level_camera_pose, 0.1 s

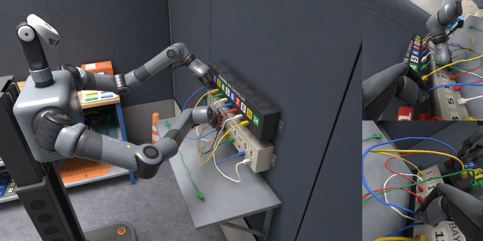R 155 743 1065, 48 86 15, 5 -20 98, 0, tips 17 37 123, 23 45 123, 6 44 68, -13 41 61. L 111 583 1203, 47 87 13, -57 19 80, 0, tips 17 -36 124, 24 -51 124, 6 -45 64, -14 -43 56. Base. Camera 870, -2 55 84, 100 4 0
R539686516548586515505480598000t500500500i500500500m500500500r500500500 L528646551547587513443519580000t500500500i500500500m500500500r500500500 B500500500

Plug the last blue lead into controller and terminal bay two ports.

R540686515549586514505481598000t501508498i500496498r500500499 L532648553548587514443519580000t501485496i499511495r500501501
